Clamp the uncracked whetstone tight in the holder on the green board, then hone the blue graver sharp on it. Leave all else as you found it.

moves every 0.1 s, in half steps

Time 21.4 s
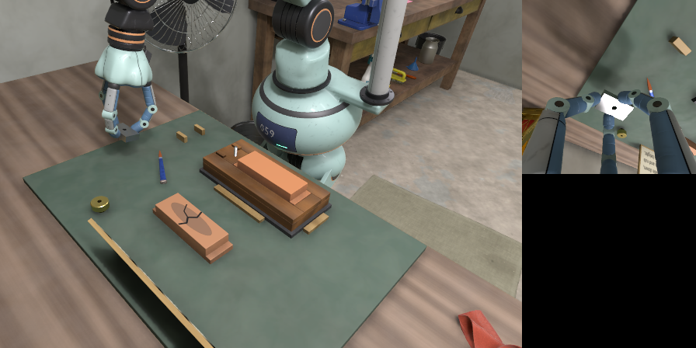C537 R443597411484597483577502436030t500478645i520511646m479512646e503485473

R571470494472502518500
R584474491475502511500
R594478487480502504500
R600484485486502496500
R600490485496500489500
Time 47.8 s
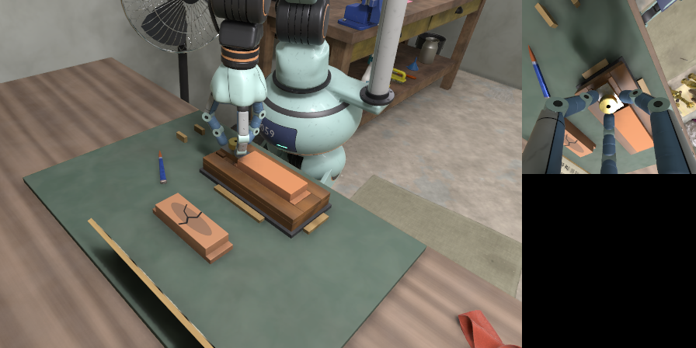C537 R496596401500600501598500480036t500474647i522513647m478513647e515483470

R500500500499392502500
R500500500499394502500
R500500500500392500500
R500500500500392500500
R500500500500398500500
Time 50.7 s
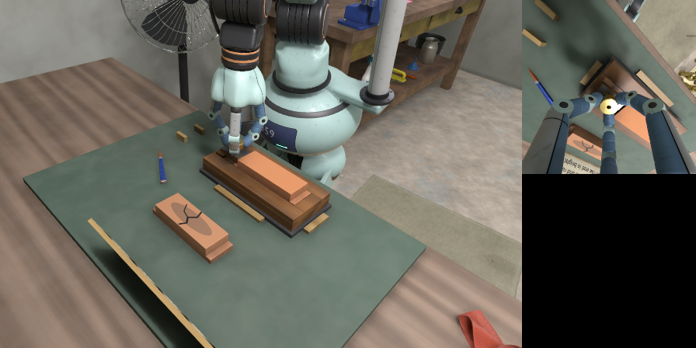C537 R496597401500600501578501438022t500481647i517509647m484509646e515484469

R502500501499608497500
R502500501500608500500
R502500501500608500500
R502500501500608500500
R501500498501608498500
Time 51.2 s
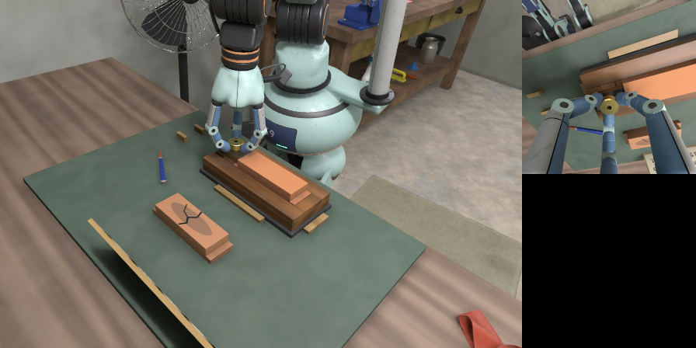C537 R496597401500600501488501401022t500482647i516510647m483509647e515483470

R501500498501608498500i488491493m513493493
R501500498498608499500
R501500498498608499500
R501498498500608500500
R501498498500608500500
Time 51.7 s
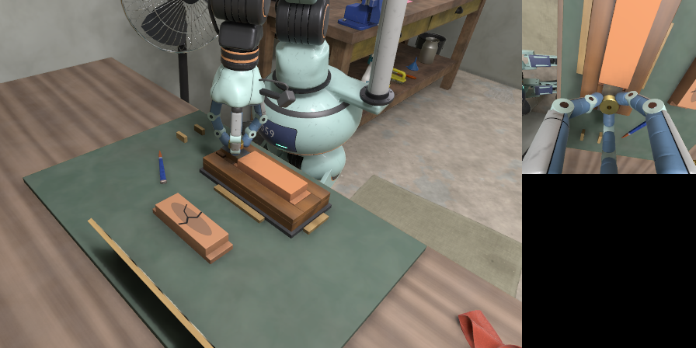C537 R496597401500600501409500458022t500481647i516510647m483509647e514484469

R501500498500608500500
R500500500500610500500
R500498500500608500500
R501498498500606500500
R501500498500608500500
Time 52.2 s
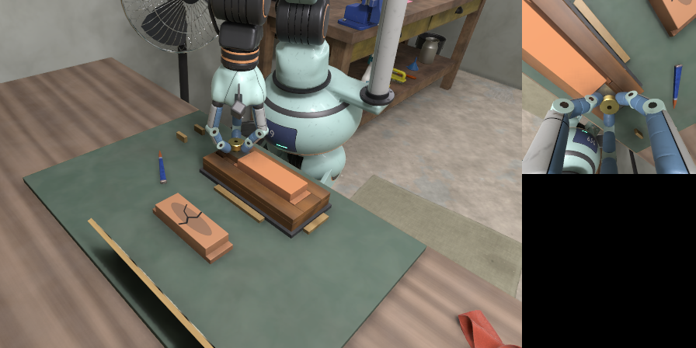C537 R496597401500600501417500556022t500482647i517510647m484510646e514484469

R500498500500608500500
R500498500500608500500
R500500500500608500500
R500498500499600502500
R500498500500562500500
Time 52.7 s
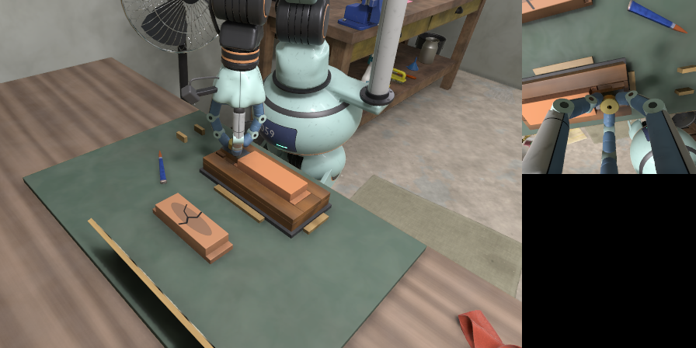C537 R496597401500600501498499600022t500482647i517510647m484510646e515484469

R500498500500522500500
hold
Rt500509496i489492494m510493495
Rt500508497i491493495m508494496
hold
hold
Ri490494495
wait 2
R500498500500498500500t500504498i495497498m504497498
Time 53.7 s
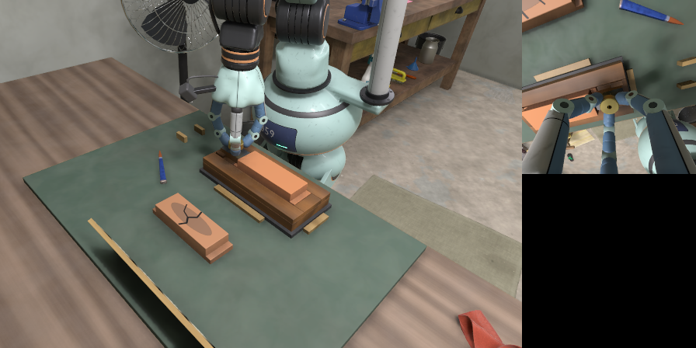C537 R496597401500600501502499600023t500481647i517510647m484510647e515483470

R500498500500494500500t500499500i500499500m501500500
R500498500500486500500t500498500i502501500m498501500
R500498500500472500500t500496500i504502500m497502500
R500498500500440500500t500494499i505503499m495503499
R500498500500410500500
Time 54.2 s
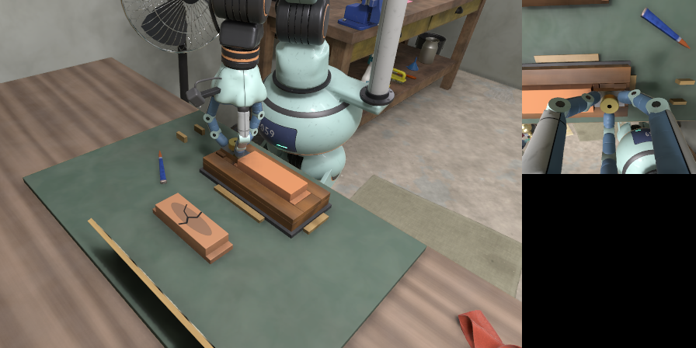C537 R496596401500600501475499597030t500477647i521512647m481511647e515483470

R500500500500396500500t500497500i502501500
R500500500500392500500
R500500500500392500500i499500500
R500500500500392500500t500501500
R500500500500392500500
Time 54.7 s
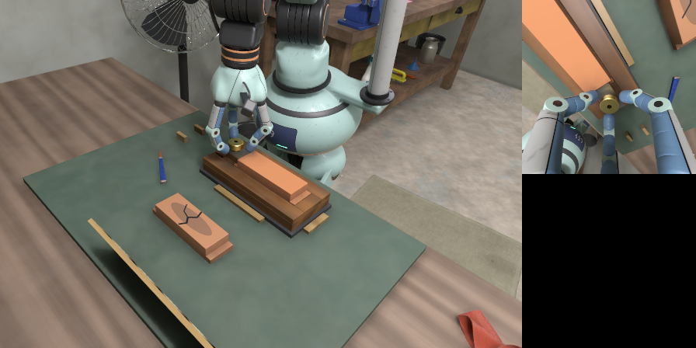C537 R496596401500600501402500522036t500474647i522513647m478513646e515483470

R500500500500392500500
R500500500500392500500
R500500500500394500500
R500500500500392500500
R500500500500392500500
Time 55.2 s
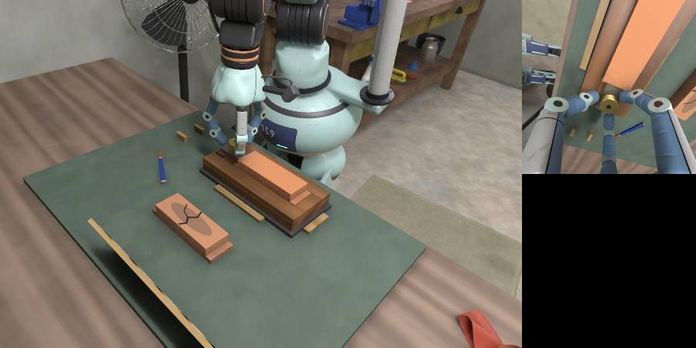C537 R496596401500600501431501428036t500475647i522513647m478513646e515483470

R500500500500394500500
R500500500499392502500
R500502500499392502500
R500500500500392500500
R500500500502394501500
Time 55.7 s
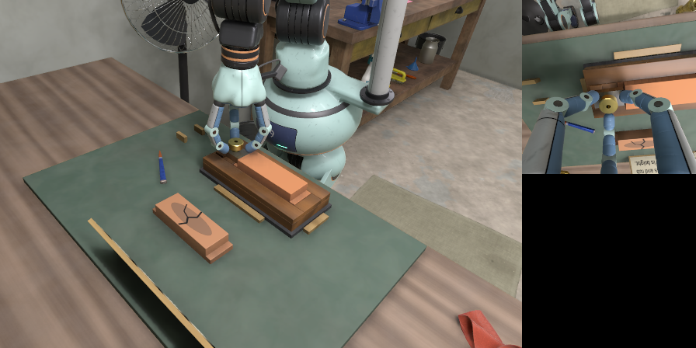C537 R496596401500600500525500403036t500475647i522513647m478513646e515483470

R500500500502394501500
R500500500500392500500
R500500500500392500500
R500500500500392500500
R500500500500392500500
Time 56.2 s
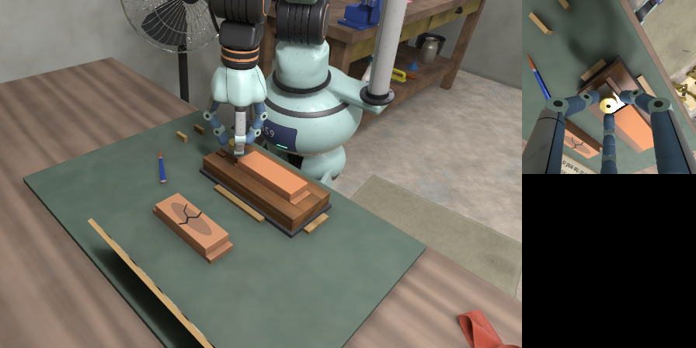C537 R496596401500600501596500471036t500475647i522513647m478513646e515483470

R500500500500392500500
R500500500499392502500
R500500500499392502500
R500500500500394500500
R500500500500394500500
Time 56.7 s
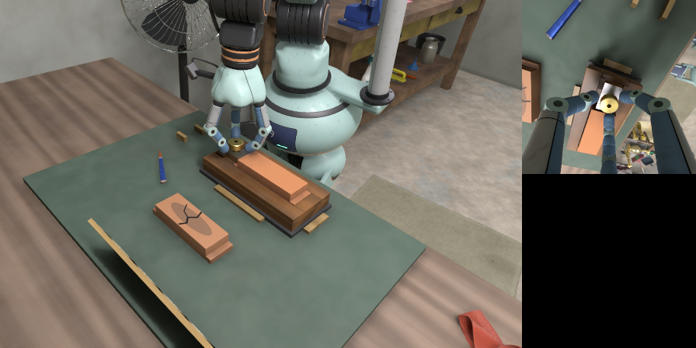C537 R496596401500600501575499566036t500475647i522513647m478513646e515483470

R500500500500400500500
R500500500500436500500
R500500500
hold
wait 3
R500502500
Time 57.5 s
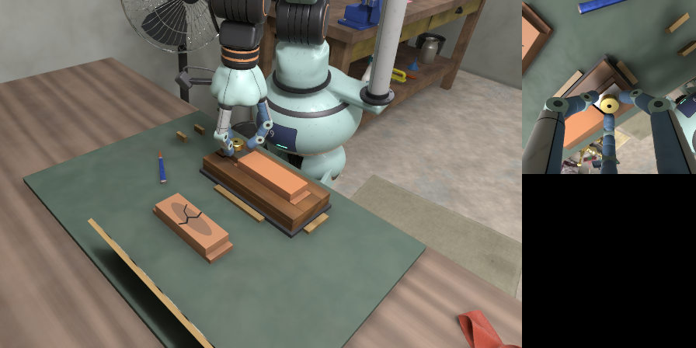C537 R496596401500600501545499589036t500475647i522513647m478513646e515483470

hold
hold
hold
R500500500500502500500t500506500i496497500m503498501
R500500500500506500500
R500500500500514500500t500506500i496497500m504498500
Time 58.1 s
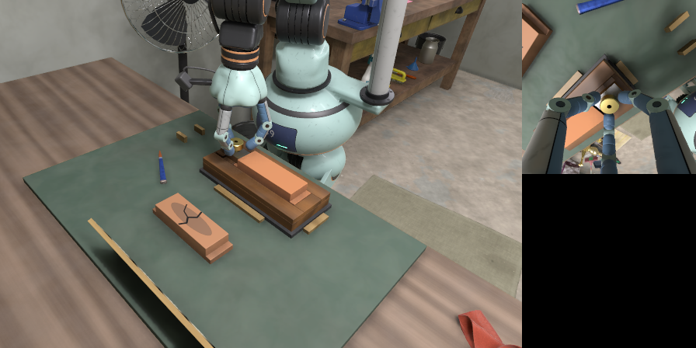C537 R496597401500600501547499588030t500479647i520511647m479512647e515483470

R500500500500528500500t500506500i495497500m505497500
R500500500500560500500t500501500i495497500m505497500
R502502501500590500500t500500499i499500500
R502502501500604500500t500504498i496498498m502499499
R502502501500608500500t500509497i492496496m506497497
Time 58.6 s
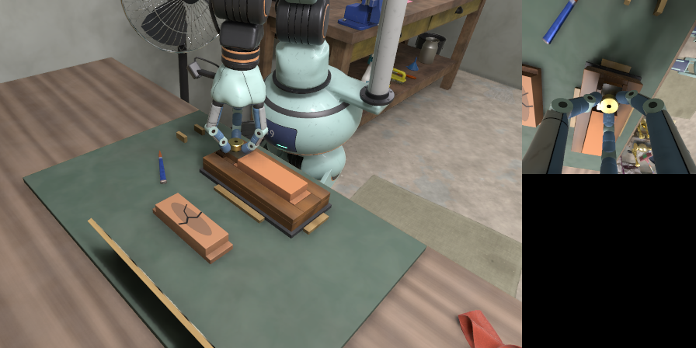C537 R496597401500600501590500543025t500479647i518510647m483509647e515483470

R500502500500608500500t500513495i487494494m510495494
R502500501501608498500t500514494i486493493m512493493
R502500501501608498500
R502500501500608500500t500513495
R502500501500608500500i488492494m512494494
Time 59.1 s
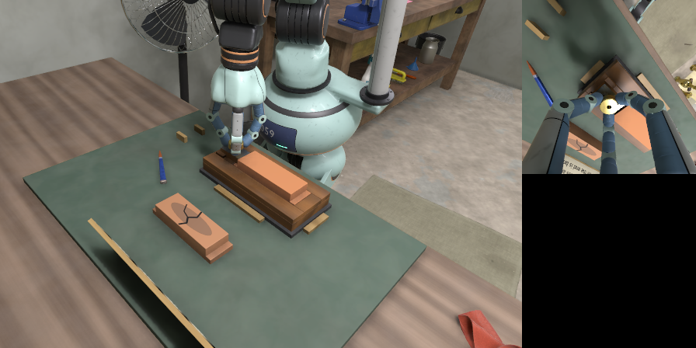C537 R496597401500600501584501446022t500481647i516510646m483509646e515483470

R502500501500608500500
R503500499500608500500
R503500499498606499500
R503500499498608499500
R503500499500608500500
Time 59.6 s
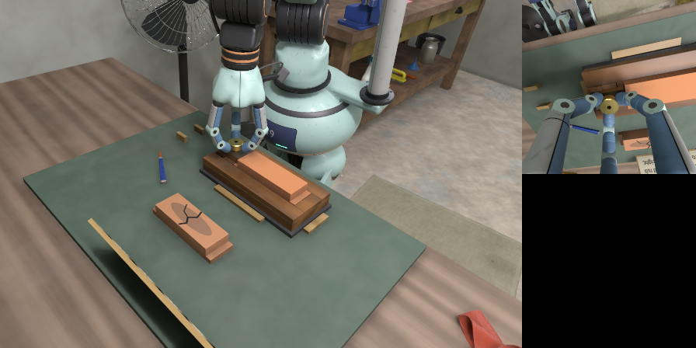C537 R496597401500600501497501400022t500482647i516510647m483509646e515483470

R501500498501606498500
R501500498498608499500
R501500498498608499500
R501500498500606500500
R501500498500608500500i489490494
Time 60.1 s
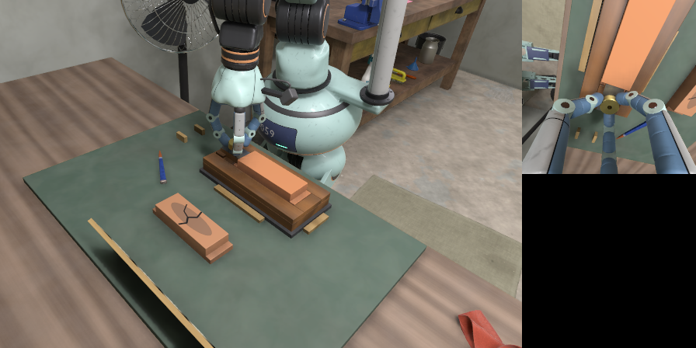C537 R496597401500600501419501442022t500482647i517510647m483510646e515484469

R501500498500608500500
R500500500498608499500
R500500500498608499500
R500500500500606500500
R500500500500608500500
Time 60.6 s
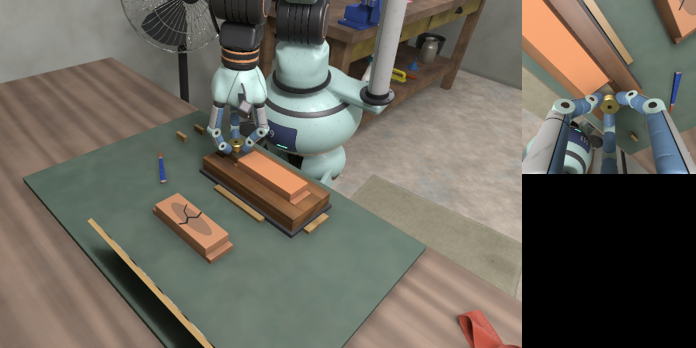C537 R496597401500600500412500548022t500482647i517509647m484510646e515483470

R500500500500608500500
R500500500500608500500
R500500500500606500500
R500500500500598500500i487491493m511492494
R500500500501562498500
